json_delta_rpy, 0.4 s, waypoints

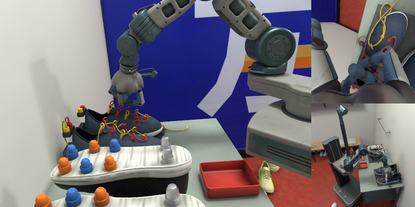R 609 247 119, 38 -7 -92, -38 90 -22, 83, tips 0 -126 136, 7 0 132, 0 -24 98, -8 0 132. Base. Camera -122 708 433, 72 -60 -34, -66 -75 -7

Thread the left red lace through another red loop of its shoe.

{"arm": {"position": {"x": -9.0, "y": 16.3, "z": -4.3}, "rotation": {"roll": -0.1, "pitch": 0.9, "yaw": -2.5}, "thumb": {"thumb_x": 0.0, "thumb_y": -0.2, "thumb_z": -0.2}, "index": {"index_x": -3.0, "index_y": 0.0, "index_z": -3.0}, "middle": {"middle_x": 0.0, "middle_y": 0.1, "middle_z": 0.3}, "ring": {"ring_x": 3.0, "ring_y": 0.0, "ring_z": -3.0}}}
